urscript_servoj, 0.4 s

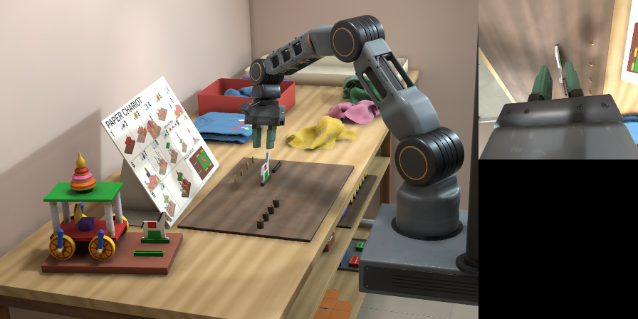R joints 31 35 83 14 70 -125, 509 -223 117, 1 26 -96, 100 -3 0, 26. Torso joints 408. Base. Camera -94 1675 815, 31 -88 -35, -95 -32 -5
servoj([0.5463, 0.6169, 1.4511, 0.2480, 1.2162, -2.1864])
rq_move(185)
set_torso([0.408])
set_base([0.000, 0.000, 0.0000])

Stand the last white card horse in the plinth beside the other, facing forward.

servoj([0.5611, 0.6270, 1.4386, 0.2480, 1.2272, -2.2138])
set_base([0.000, 0.000, 0.0005])
